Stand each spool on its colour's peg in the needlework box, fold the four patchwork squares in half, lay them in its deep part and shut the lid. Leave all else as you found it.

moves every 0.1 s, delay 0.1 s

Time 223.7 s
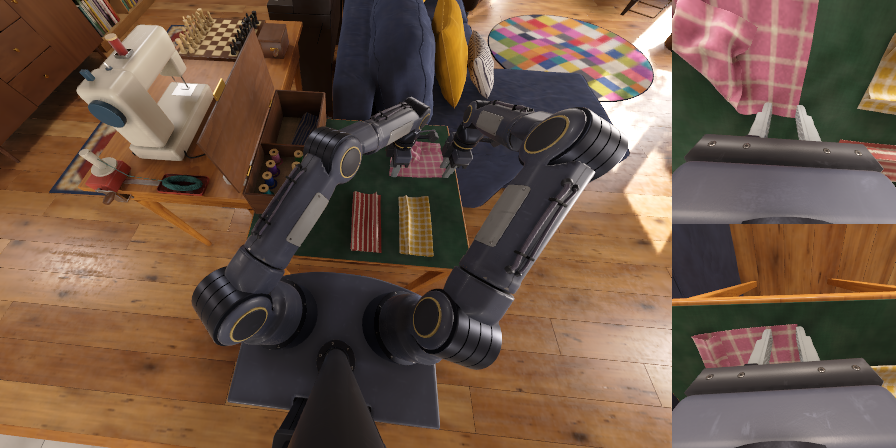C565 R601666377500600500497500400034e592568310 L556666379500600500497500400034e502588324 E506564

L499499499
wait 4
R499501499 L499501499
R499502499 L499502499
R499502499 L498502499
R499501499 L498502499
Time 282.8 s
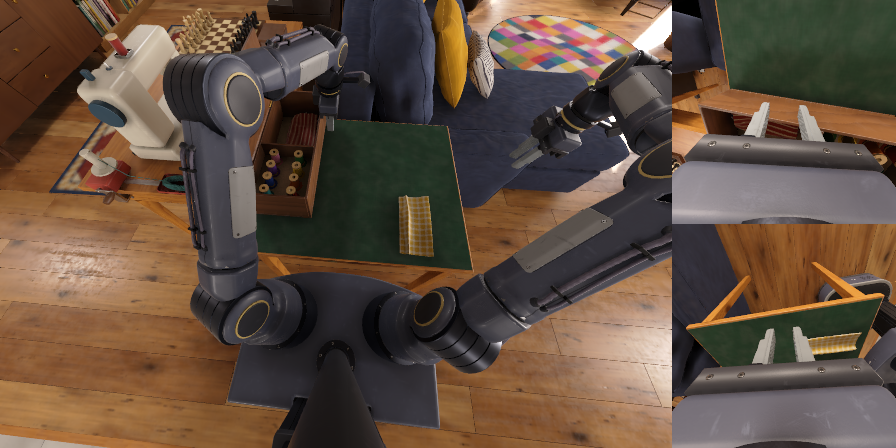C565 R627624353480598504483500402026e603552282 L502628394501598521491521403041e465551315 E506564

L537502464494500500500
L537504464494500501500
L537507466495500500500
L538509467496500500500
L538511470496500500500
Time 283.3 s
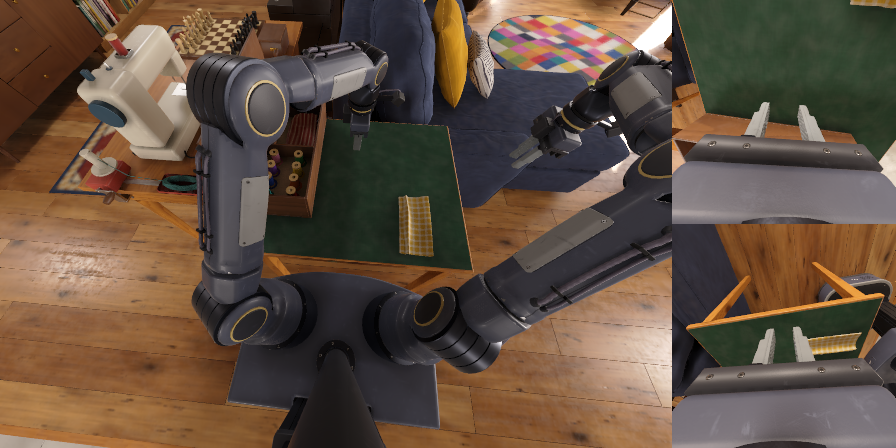C565 R626624353480598504482500402026e602552282 L522631376501599512491512401041e474549311 E506564

L539514471496500500500
L538517473496500500500
L539518473497500500500
L539519474497500500500
L540520474497500500500
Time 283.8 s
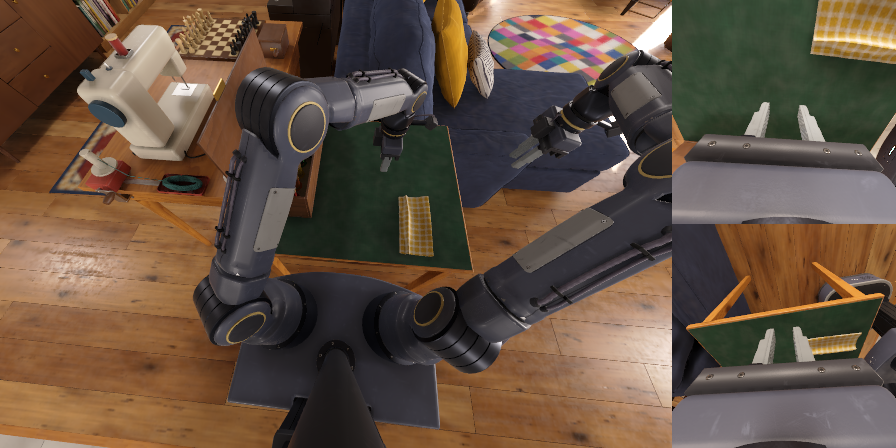C565 R626624353480598504482500402026e602552282 L542639362500600505491505401041e487553309 E506564

L539520475496500500500e526520503
L538520475496500500500
L534520478497500500500
L532522478497501499500
L522523485
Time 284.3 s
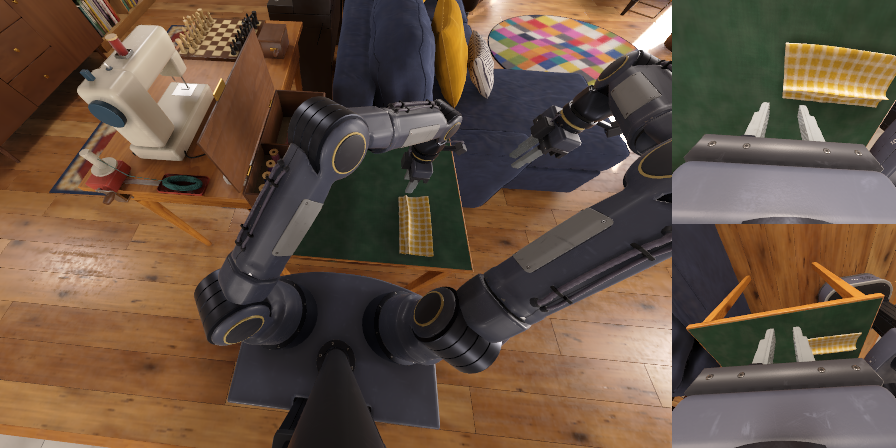C565 R626624353480598504482500402026e602552282 L562650350499600499491499400041e501563309 E506564

L512524491
L505520496
L501516498500500500500
L499509499
hold
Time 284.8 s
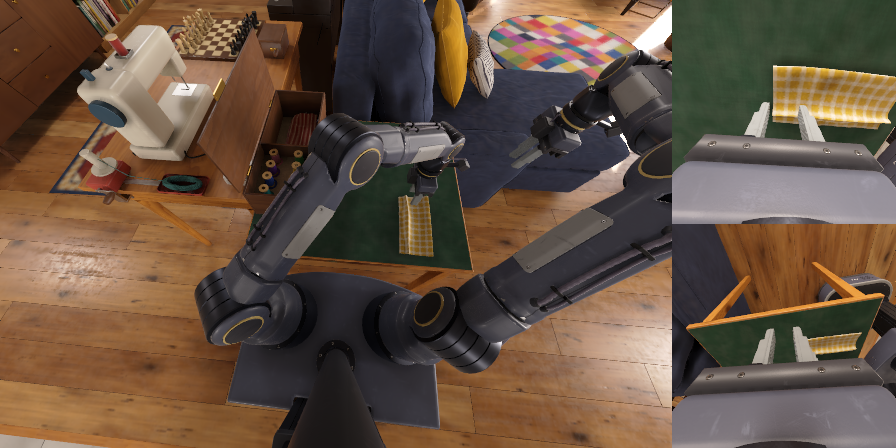C565 R626624353480598504482500402026e602552282 L567661347499600497491497400041e507569309 E506564

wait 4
L499499500
hold
L499499500
hold
hold
L500502499
L500505498500499500500
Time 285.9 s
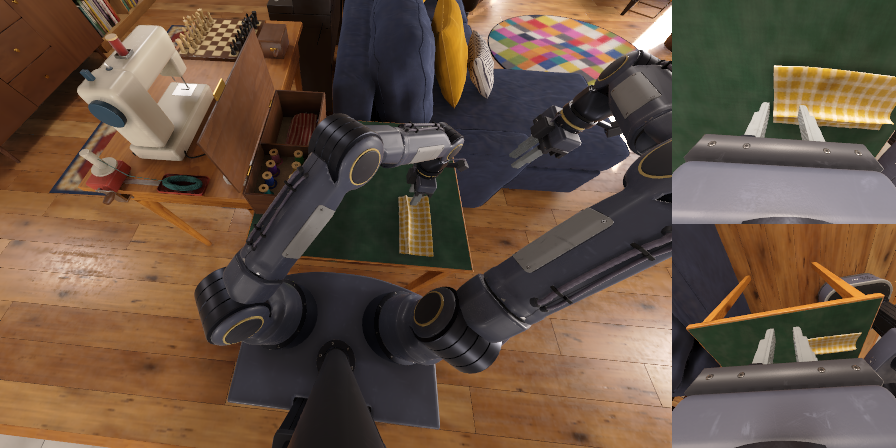C565 R626624353480598504482500402026e602552282 L567661347500600497491497400041e507570309 E506564

L500508498
L499508498
L499508499
L499506500
hold
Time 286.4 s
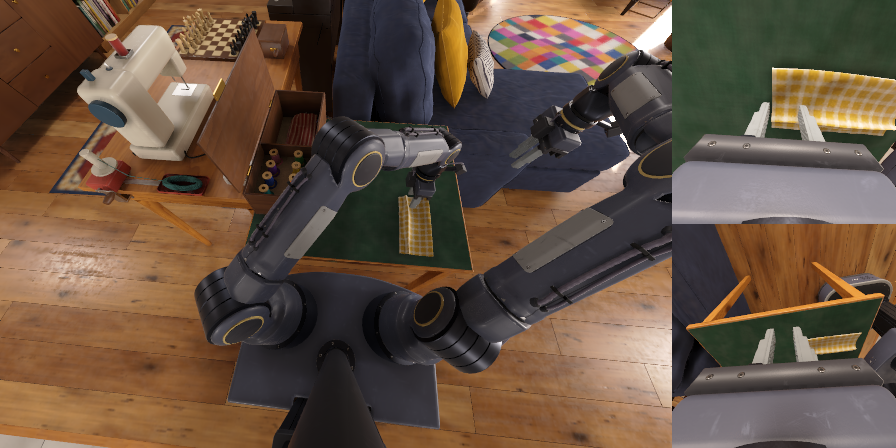C565 R626624353480598504482500402026e602552282 L567665347499600497492497400041e508572310 E506564

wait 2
L499499499
L499500499
L499503499
L499504499
L499504499
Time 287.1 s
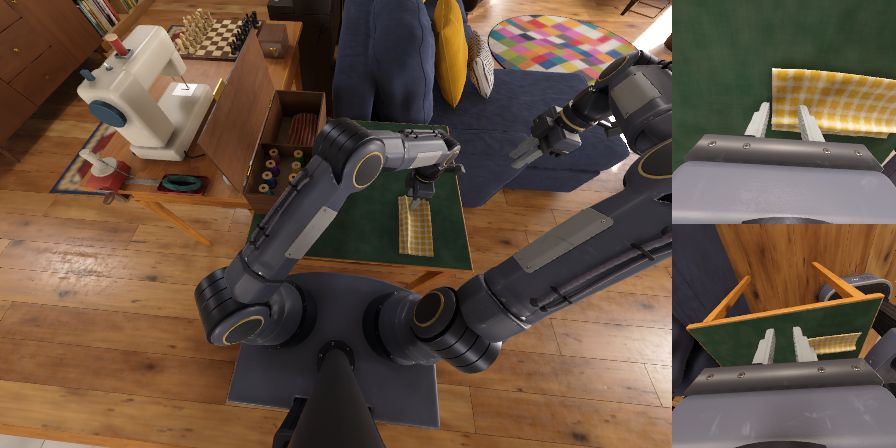C565 R626624353480598504482500402026e602552282 L567666347500600497492497400041e509572310 E506564

L499504499
hold
L499505499
hold
L499506499
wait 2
L499505498
L499505497
L499505495
L498505493
L498505492
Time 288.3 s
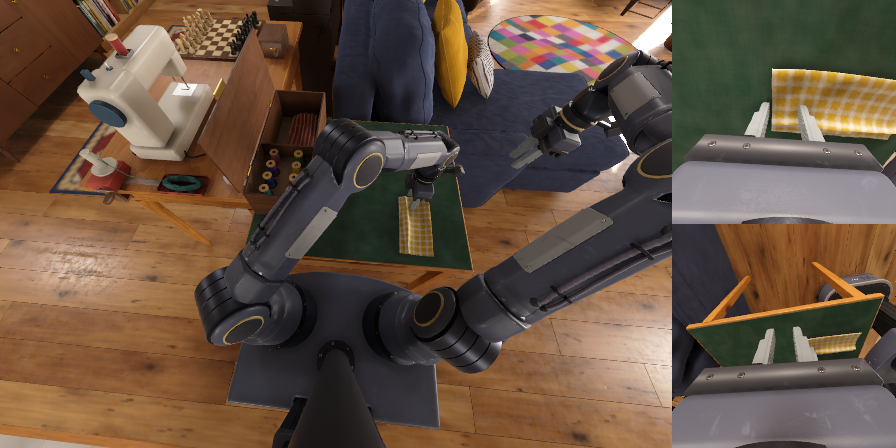C565 R626624353480598504482500402026e602552283 L567667347500600498492498400041e509572310 E506564

L498505492
L498505491
L498505491
L498506492
L498505493
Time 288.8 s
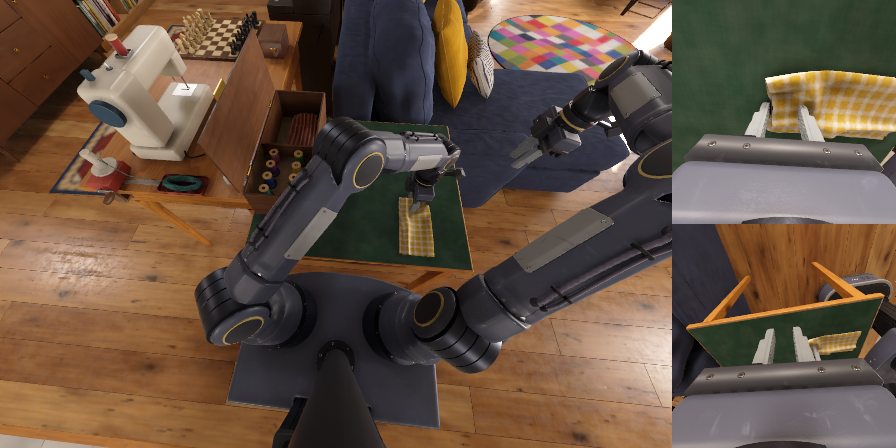C565 R626624353480598504482500402026e602552283 L567667344500600498492498400041e509571309 E506564

L498505493
hold
hold
hold
L498505497500500500493
L498505496
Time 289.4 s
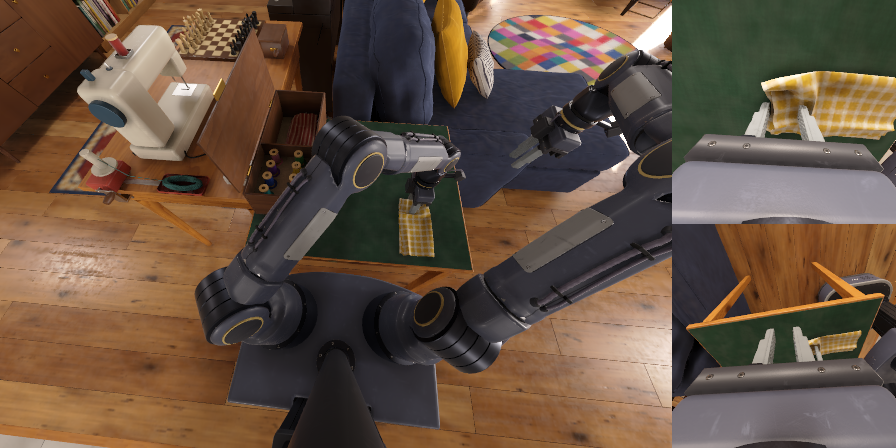C565 R626624353480598504482500402026e602552283 L567667343500600498492498400041e509570308 E506564

L498505495
L498505495500500500504
L498505496500500500504
L498505498500500500504
hold
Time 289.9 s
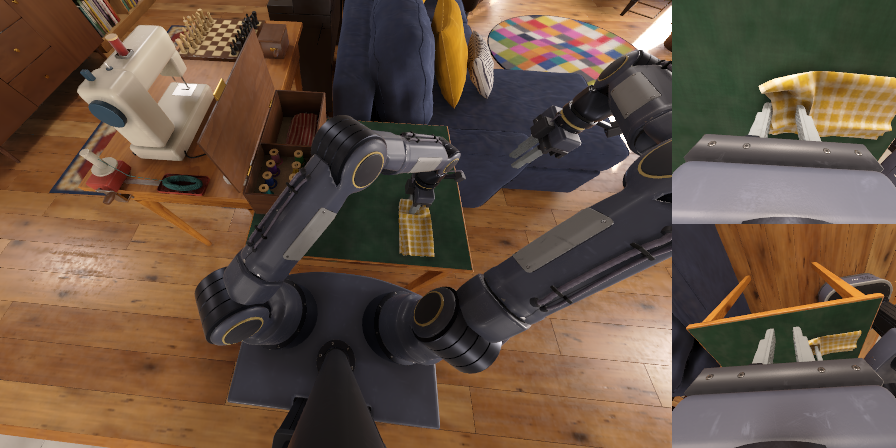C565 R626624353480598504482500402026e602552283 L567667342500600497492497400034e508569308 E506564

L498505498500500501504
L498505499501500501493
hold
hold
L498504500
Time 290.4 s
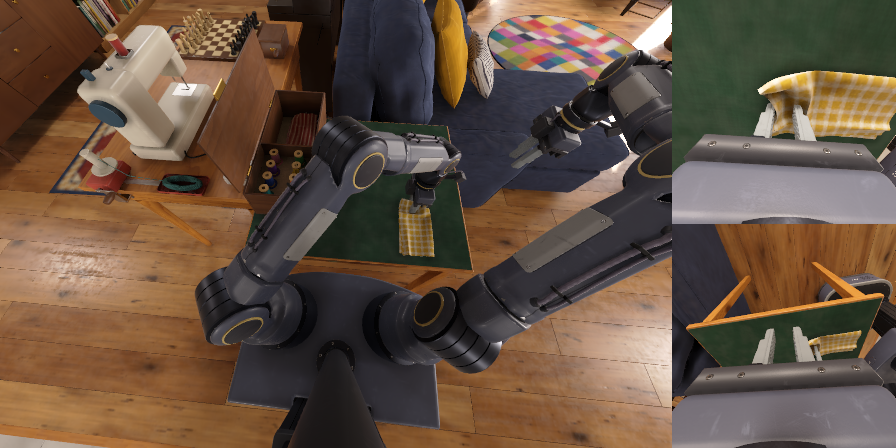C565 R626624353480598504482500402026e602552283 L567667341500600497492497400021e509570308 E506564

L498504501501500500493
hold
L498505501501500500494
hold
L498505502501500500497
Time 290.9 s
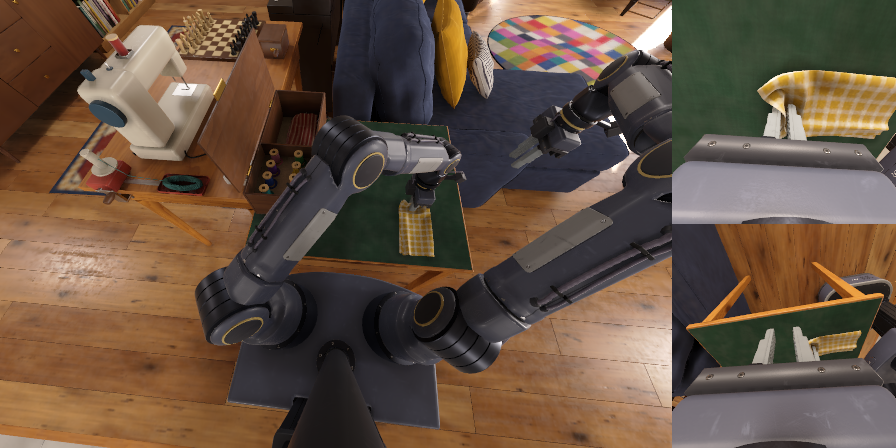C565 R626624353480598504482500402026e602552283 L567667341500600497492497400009e509569308 E506564

hold
L498505501501500500497
hold
L498503500
L498501500
L498496499
